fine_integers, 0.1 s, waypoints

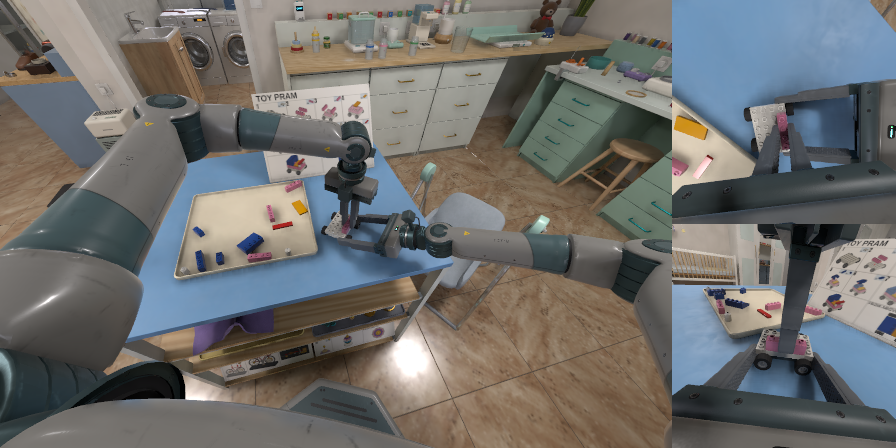R 595 68 821, 25 90 -35, 96 -27 0, 95. L 596 73 852, 0 0 -100, -26 -96 0, 15. Base. Head 12 49. Camera 130 15 1379, 64 13 -75, 20 -98 0
59460,6758,82090,-16931,-12900,-11810,9482,59616,7252,85178,-31135,4181,-63,1464,0,0,0,2018,8506

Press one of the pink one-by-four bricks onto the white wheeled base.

59367,6754,81995,-16945,-12952,-11717,8498,59634,7265,85165,-31128,4302,-33,0,24,-81,-14,1914,8506
